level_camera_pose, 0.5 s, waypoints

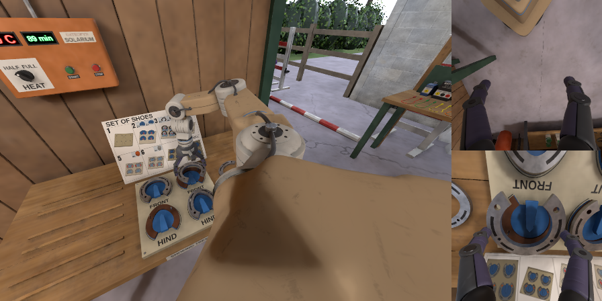R -163 541 534, 0 100 0, -88 -1 -47, 120, tips 0 -70 147, 0 66 147. L -359 520 -315, 0 100 0, 41 0 -91, 126, tips 0 74 147, 0 -73 147. Base. Head -75 39. Camera 617, 0 63 78, 100 0 0
R459635384500600500412499453120t500500500i500500500 L410630171500600500541500409126t500500500i500500500 B500500500 E500500

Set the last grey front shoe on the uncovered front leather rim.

R457637384499600500412499453105t500524504i500463502 E501500
